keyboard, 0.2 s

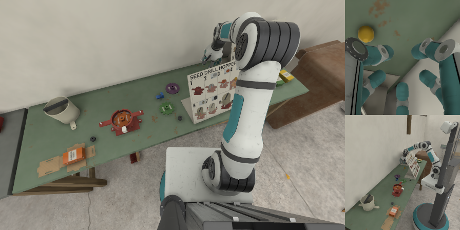R 247 596 734, 3 94 34, 7 -35 94, 48, tips 0 -32 146, 31 -10 147, 19 26 147, -19 26 147, -31 -10 147. Base. Camera 1581, 0 88 48, 100 0 0

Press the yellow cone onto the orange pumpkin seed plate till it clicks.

> d38 f17 s14 k12 e6 j2
